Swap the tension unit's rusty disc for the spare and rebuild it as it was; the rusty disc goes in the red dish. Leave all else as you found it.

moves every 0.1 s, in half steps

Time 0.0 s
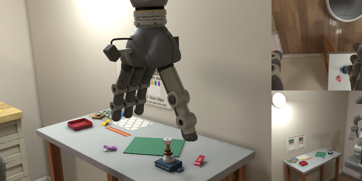C514 R503551405500600500442500581152t500408676i530590678m500590678r470590678e406463413

hold
Ri500503499r500503499
Ri500513494r500513494
Ri500520490r500520490
Ri500528483r500528483
Ri500522485r500522485
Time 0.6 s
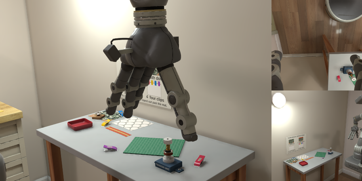C514 R503551405500600500442500581152t500407676i530615665m500590678r470615665e406463413

Ri500512491r500512491
Ri500506495r500506495
Ri500503497r500503497
hold
Ri500503498r500503498 B505500504
Ri500504496r500504496 B518500513
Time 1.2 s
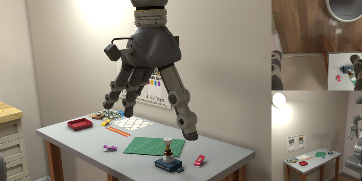C514 R504550407500600500441500581152t500407676i530623659m500590678r470623659e406463413

Ri500503497r500503497 B532501523
R505502507i500501499r500501499 B539501528
B535501524
B522500515
hold
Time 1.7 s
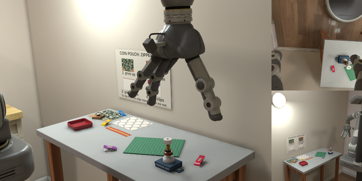C514 R519551429500600499435500576152t500407676i530625657m500590678r470625657e421463427

hold
hold
R502500501
hold
hold
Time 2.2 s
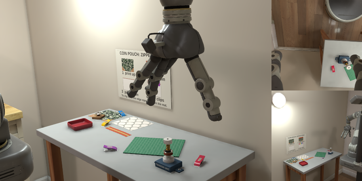C514 R518550428500600500435500576152t500407676i530625657m500590678r470625657e421463427

hold
hold
R500500504500508500500t500507500m500493500
R500500512500520500500t500512500m500488500
R499500525500538500500t500511500m500489500
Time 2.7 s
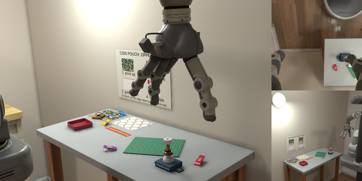C514 R518551430500600500444500583141t500416677i530625657m500581679r470625657e421463428

R497500536500556500500t500509499m500490499
R496498549500568500500t500507499m500489499
R496498556500576500500t500507500m500489500
R497500566500580500500t500507500m500488500
R495502572500580500500t500507500m500488500
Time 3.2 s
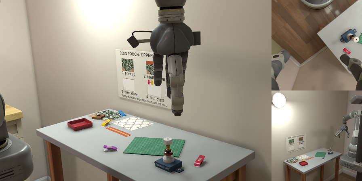C514 R517550443500600500503500600117t500426676i530625657m500566678r470625657e421461435

R494500574500580500500t500508500m500488500
R492500573500580500500t500508500m500488500e501498517
R495506570500580500500t500508499m500488500
R496512568503578499500t500509500m500488500
R495524570503574499500t500509500m500488500
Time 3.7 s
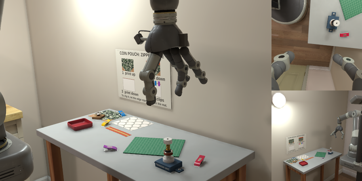C514 R516552463500600500572500569088t500437676i530625657m500548678r470625657e422461441

R494534567500572500500t500510500m500488500
R496544563500572500500t500510500m500488500
R496550563501572498500t500510500m500490500
R496554563501572498500t500511500m500495500
R496556559501572498500t500511500m500497500
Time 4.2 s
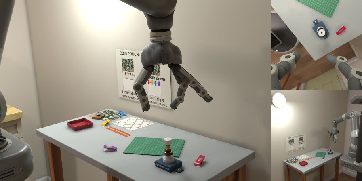C514 R514566483500600500600500499057t500452676i530625657m500532678r470625657e429462446

R496556552500570500500t500512500e531512510
R496548545500566500500t500512500e530512509
R498538537501558498500t500501499m500497499
R499528525501540498500t500508498i500496503m500485496r500496503
R499516513501524498500t500506500i500501500m500499500r500501500
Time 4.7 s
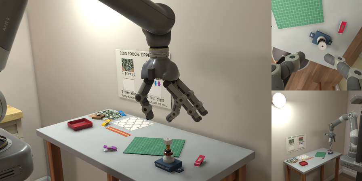C514 R514577493500600499587500451043t500461676i530624658m500527677r470624658e436465449

Rt500510498i500498502m500490497r500498502
Rt500503501i500502499m500508502r500502499
R500500500i500501499r500501499
R500500500500500500500m500508502
R500502500500504500500
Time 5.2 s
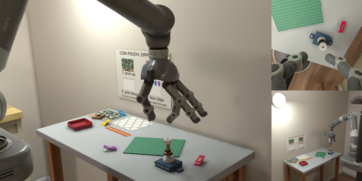C514 R514578493500600500585500447039t500467676i530624657m500530678r470624657e436465450

R501508498500518500500
R505514496500540500500
R509520494500568500500
R512526491500590500500
R514526490500596500500e514508508
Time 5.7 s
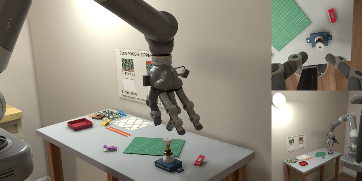C514 R516583492500600500540500409040t500467676i530624657m500530678r470624657e438466452

R512524491500598500500e514506508
R509524494500598500500e510504514
R505526496498598499500e506504518
R502526497498598499500e505504519
R501524498500596500500e505504519
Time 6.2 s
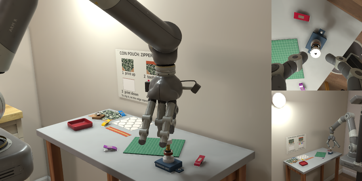C514 R517590490499600500449500414040t500467676i530624657m500530678r470624657e441468456

R500524500500598500500e505504519
R499526502498598499500e503504521
R499524502498580499500
R500520500500556500500
R501512498500530500500
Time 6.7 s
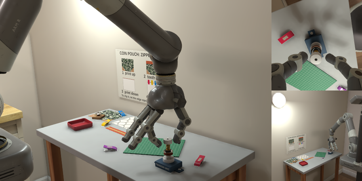C514 R518596490499600500404500470040t500467676i530624657m500530678r470624657e443470461

R501504498498510499500
hold
R499498502
hold
hold
Rt500506500m500496500
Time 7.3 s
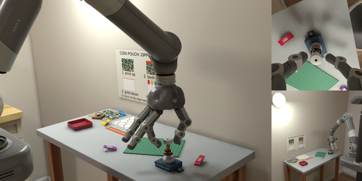C514 R518596490500600500404500472040t500467676i530624657m500530678r470624657e443470462

R500498500t500513500m500489500
R500496500500498500500m500489500
Rt500511500m500488500
Rt500502499m500499499
R497498501502498501500t500508496i500496504m500490495r500496504
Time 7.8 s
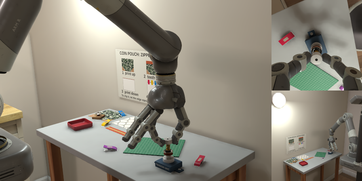C514 R518596490500600500404500471022t500476677i530624657m500521678r470624657e443469461

R499498502t500515493i500493506m500479490r500493506
R499496502t500520491i500493506m500475488r500493506
R499494502i500492506m500476489r500492506
R499494502500492500500t500520492i500492506m500475489r500492506
R499492502501454498500i500492506r500492506
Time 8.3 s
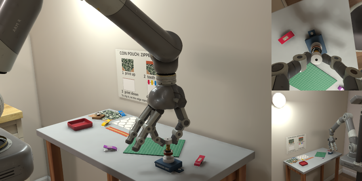C514 R518596490499600500407499463018t500478676i530613666m500519677r470613666e443470461

R499492502501416498500i500492505r500492505
R499492502500400500500i500492505r500492505
R500494500500396500500i500492505r500492505
R500494500501396498500i500492505r500492505
R498492499501396498500
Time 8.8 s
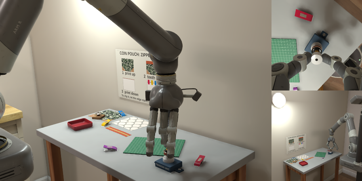C514 R518596490500600500466500406018t500478676i530603673m500519677r470603673e444470457

R498492499500396500500e505502473
R500494500500396500500e507504469
R500494500502396501500
R498492499502398501500
R498492499503398499500
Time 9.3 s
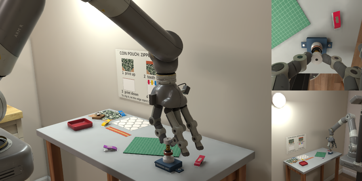C514 R518596491500600500569500427018t500478676i530599675m500520677r470599675e447471450

R500494500501398498500e508504472
R500494500500398500500
R501492498500398500500
R501492498500398500500
R500494500502398501500e509512470
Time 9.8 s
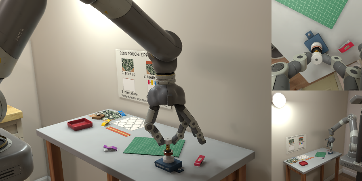C514 R518596491500600500600500508018t500478676i530599675m500520677r470599675e449473444

R500494500502398501500
R500492500500398500500
R500494500500398500500e512512472
R500494500500398500500
R500492500500398500500
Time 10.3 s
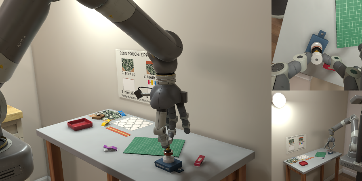C514 R518596491500600500548500588018t500478676i530599675m500520677r470599675e452477436

R500492500500396500500e512516472
R500494500500398500500e513518471
R500492500500398500500
R499492502498398499500
R499494502500400500500e513522471
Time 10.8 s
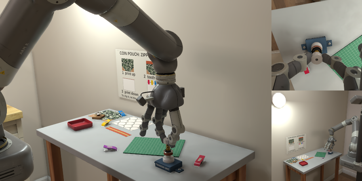C514 R518596491500600500444500583018t500478676i530599675m500520677r470599675e455481429

R500494500500402500500
R500492500500402500500e511520474
R499494502500402500500e513524471
R497494501500404500500e524546454
R497494501500404500500e531564442
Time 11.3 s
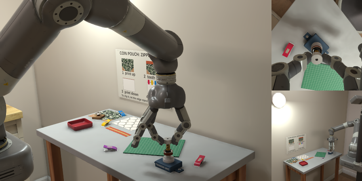C514 R518596490500600500400500503018t500478676i530599675m500520677r470599675e461490419

R497494501500416500500e526560450
R497494501500452500500
hold
R497494501500498500500
hold
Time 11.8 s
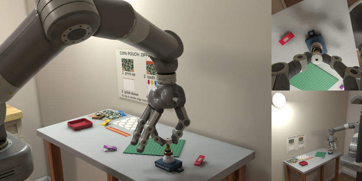C514 R518596490499600500404499472018t500478676i530599675m500520677r470599675e464498413

hold
R498498499500500500500
hold
hold
hold
R500500500
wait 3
R497496501t500516493m500476490
R497492501501502498500t500508497m500489496
Rt500499500m500501500
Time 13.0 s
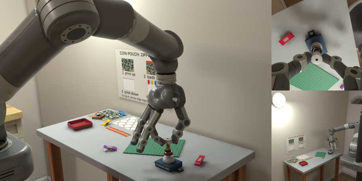C514 R518596490500600500404500473019t500477676i530599675m500520677r470599675e464498412

R497494501500502500500t500499500m500502500
Rt500498500m500503500
R500496500500508500500t500497500m500504500
R498498499500544500500t500495499i500509494m500504500r500509494e482460529
R498500499498584499500i500515491r500515491e464422562
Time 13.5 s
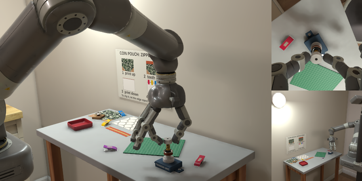C514 R518595490499600500401499488028t500473676i530601674m500524677r470601674e462494415

R498500503498602499500i500520487r500520487e456414583
R501500503500606500500t500499500i500514490m500501501r500514490e454424589
R503496499501606498500i500507494r500507494
R503496499501602498500i500505496m500501500r500505496
R501500498500602500500i500505496r500505496
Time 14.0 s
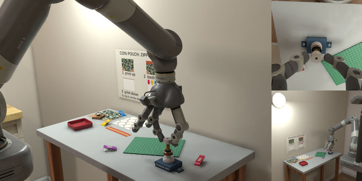C514 R518595491500600500445500583032t500471676i530619662m500526678r470619662e453478434

R500500500500602500500
R499500502500602500500i500505496r500505496
R498498499500602500500
R501500498500600500500
R500500500500600500500i500502498r500502498
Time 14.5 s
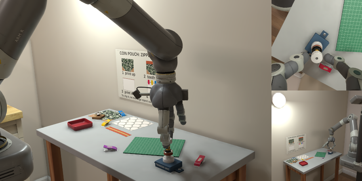C514 R518595491500600500539500592033t500471676i530623659m500527678r470623659e449474442

R500500500500602500500
R500498500500602500500e493492519
R500500500500602500500
R500500500500602500500
R500500500500602500500
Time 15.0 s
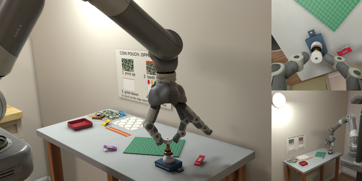C514 R518595491500600500599500517033t500471676i530623659m500527678r470623659e447471449

R500498500500600500500
R501500498500600500500
R500500500500602500500e491496518
R497500501500602500500
R498500499500602500500
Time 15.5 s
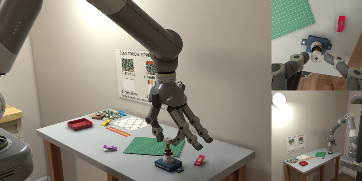C514 R518595490500600500575500434033t500471676i530623659m500527678r470623659e445470455

R500500500498600499500
R500500500498600499500
R500498500500602500500e493498515
R498498499500602500500
R498500499500602500500
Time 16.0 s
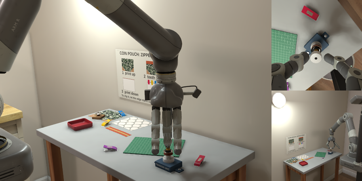C514 R518595490500600500476500403033t500471676i530623659m500527678r470623659e442469461

R499500502500602500500
R499500502500602500500
R500500500498600499500
R500500500497600501500e497500517
R499500502499574502500
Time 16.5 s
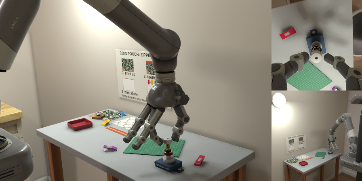C514 R518595491500600500407500464033t500471676i530623659m500527678r470623659e440469467

R500502500500532500500
hold
hold
Ri500502498r500502498
Rt500505500m500496500
hold
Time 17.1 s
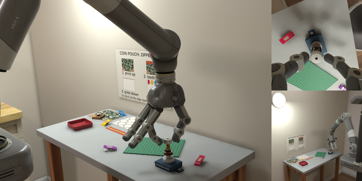C514 R518595491500600500404500470033t500471676i530623659m500527678r470623659e440469468

Rm500496500
R500500500500498500500t500505500m500496500
Rt500501500m500499500
R500500500500492500500t500503499i500501499m500495499r500501499
R500500500500456500500t500506498i500497502m500491497r500497502
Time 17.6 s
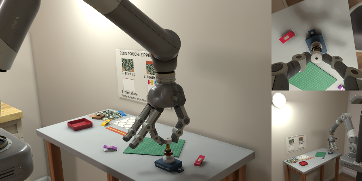C514 R518595491500600500406500467023t500476676i530622659m500522678r470622659e440469467

R500500500500416500500t500509497i500493506m500487495r500493506
R500498500500400500500t500508497i500492506r500492506
R500498500502398501500t500509497i500494504m500487496r500494504
R501498498502398501500i500495504r500495503
R501498498500398500500i500493505r500493504e507500474
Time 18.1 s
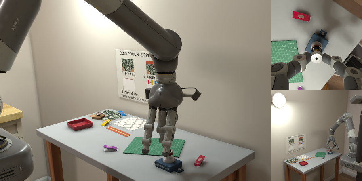C514 R518595490500600500468500405020t500477675i530611668m500520677r470611668e442469463

R500498500501398498500i500493505r500492505
R500498500500398500500i500497502r500492505
R500498500500398500500i500501499r500493504
R502498501502398501500
R500498500502398501500e510504473
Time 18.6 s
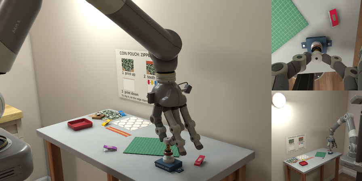C514 R518595490500600500562500421020t500477675i530604673m500520678r470600674e444470457

R500498500500398500500r500497501
R500498500500398500500
R500498500500398500500
R500498500502398501500r500497501e510506473
R500498500502398501500
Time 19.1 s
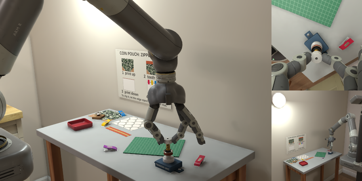C514 R518595491500600500600500499020t500477675i530603673m500520678r470597675e446471450

R500498500500398500500
R499498502500398500500
R499498502500400500500e511510471
R500498500500400500500
R499498502500398500500
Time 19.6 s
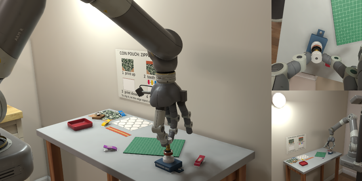C514 R518595491500600500548500588020t500477675i530603673m500520678r470595676e449473443

R499498502500398500500
R498498499500398500500
R498498499500398500500e513514471
R498498499500398500500
R498498499500398500500
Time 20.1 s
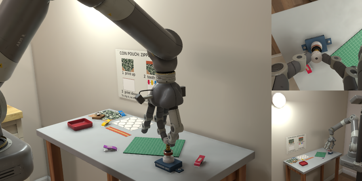C514 R518595491500600500461500592020t500477676i530603673m500520678r470595676e452476435

R498498499500398500500
R500498500500398500500e512518472
R498498499500398500500e516522467
R498500499500396500500e527542446
R498500499500394500500e539566425
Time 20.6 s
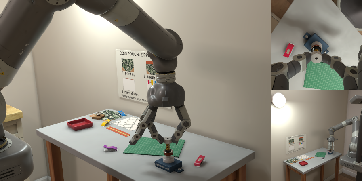C514 R518595491500600500400500507019t500477676i530603673m500519678r470595676e457483425

R498498499500422500500e532560437
R500498500500468500500
hold
hold
R500498500500500500500
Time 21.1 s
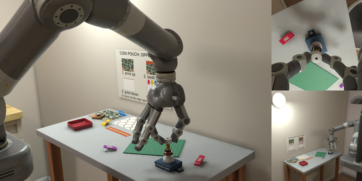C514 R518595491500600500404500473019t500477676i530603673m500520678r470595676e461491417

hold
Rt500507498i500503498m500491497
Rt500502499i500501499m500497499
R498496499t500499500i500501500m500501500
R498494499500502500500t500498500m500502500
R500494500500512500500t500497500m500503500
R500498500500552500500t500496500i500501499m500504500e477458540
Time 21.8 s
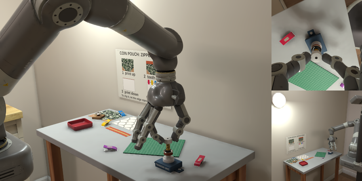C514 R518594491500600500403500476024t500474676i530603673m500522678r470595676e460490418

R499500502500590500500i500502499m500504500r500504498e458426580
R498496503498602499500i500512492m500503500r500515492e459434581
R500496500498602499500i500513491m500502500r500520488
R504500498500602500500i500513490r500519488
R501500498500602500500i500509492m500501500r500516489
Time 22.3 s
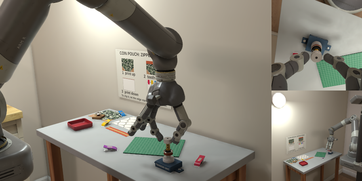C514 R518594491500600500424500565032t500471676i530614666m500526678r470613666e452477434

R499500502500602500500i500509492
R499500502500602500500i500509492r500506495
R500500500500602500500i500508494
R501498498500602500500i500507494
R500500500500602500500r500504497e490492520
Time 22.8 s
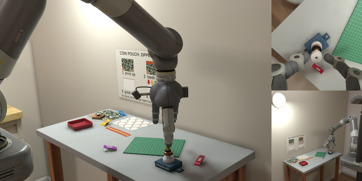C514 R518594491500600500513500599032t500471676i530622659m500527678r470621660e449473442

R500500500500602500500
R500500500500600500500r500503497
R500498500500600500500
R500500500500602500500
R500500500500602500500e493494519
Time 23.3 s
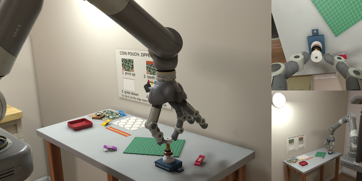C514 R518594491500600500585500552032t500471676i530625657m500527678r470625657e446471449

R500500500500602500500
R499500497500602500500
R500500500500600500500
R500500500500600500500
R500500500500602500500e494498517
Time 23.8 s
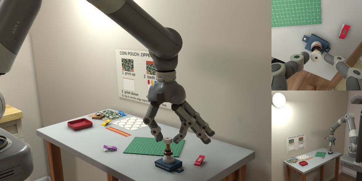C514 R518594490500600500586500449032t500471676i530625657m500527678r470625657e444470455

R498498499500602500500
R498498499499602502500
R499500502499602502500
R500502500498602499500
R500500500498602499500
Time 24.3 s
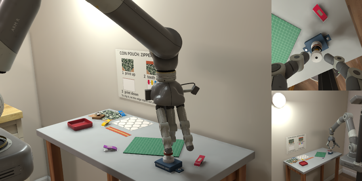C514 R518594490500600500504500400032t500471676i530625657m500527678r470625657e442469461

R497498501500602500500e493498515
R500500500500600500500
R501500498500600500500
R499500502500602500500
R499500502500602500500
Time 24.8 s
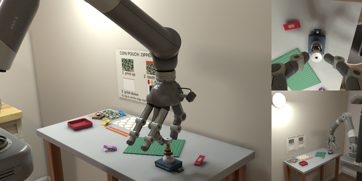C514 R518594490500600501424500434032t500471676i530625657m500527678r470625657e440469467

R500500500500570500500
R500500500499528502500
hold
R500500500498498499500
hold
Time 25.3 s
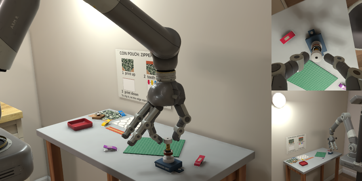C514 R518594490500600500404500471032t500471676i530625657m500527678r470625657e439469469

Rt500502500m500498500
Rt500505500m500495500
Rt500505500
R500502500500498500500t500505500m500495500
Rt500502499m500497499r500499501
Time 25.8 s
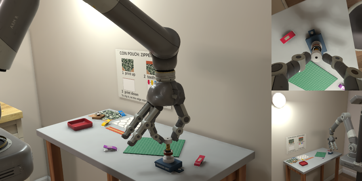C514 R518594490500600500405500470024t500475676i530625657m500522678r470625657e439469469

Rt500505498i500497502m500493497r500496504
R499500502500498500500t500508497i500493506m500488495r500493506
R500500500500466500500t500509497i500493506m500487495r500493506e504500486
R500500500500424500500i500492506r500492506
R500498500502404501500i500492506r500492506
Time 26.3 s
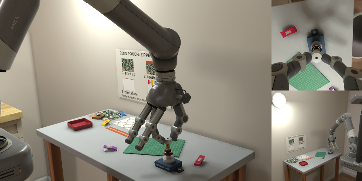C514 R518594491500600500417500444020t500477675i530617663m500520677r470617663e440469467

R500498500500400500500i500492506r500492506
R500500500500398500500i500492505r500492505
R500498500500396500500i500492505r500492505
R500498500502398501500i500493504r500493504e510500473
R500498500500398500500i500492504r500492504
